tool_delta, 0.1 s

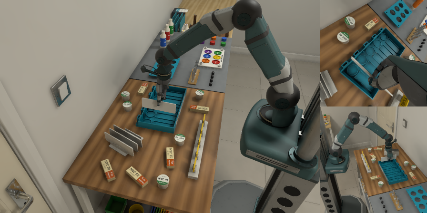R -13 743 879, -16 80 -58, 22 60 77, 0, tips 18 47 121, 18 59 108, 6 43 74. Base. Camera 866, -1 65 76, 100 1 0

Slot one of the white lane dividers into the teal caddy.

R500507508500500500500t501503498i500498499m501500499 B500500500
